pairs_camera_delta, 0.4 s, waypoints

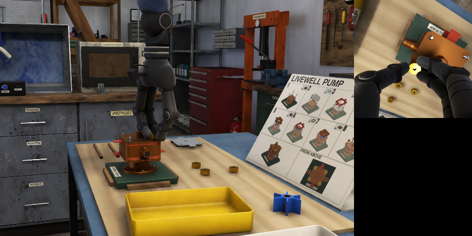R -51 32 1015, -1 99 16, -67 -13 73, 13, tips 0 -18 176, 15 16 177, -15 18 177. Base. Camera 331, 1 -99 -16

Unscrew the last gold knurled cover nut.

position x=+1 y=-1 z=+2 rotation rx=+0.4 ry=-44.2 rz=-7.6 grip=-13 thumb thumb_x=+0 thumb_y=+8 thumb_z=-2 index index_x=+0 index_y=-2 index_z=-1 middle middle_x=+0 middle_y=-5 middle_z=-2 | base forward=+0 left=+0 turn_left=+0.0
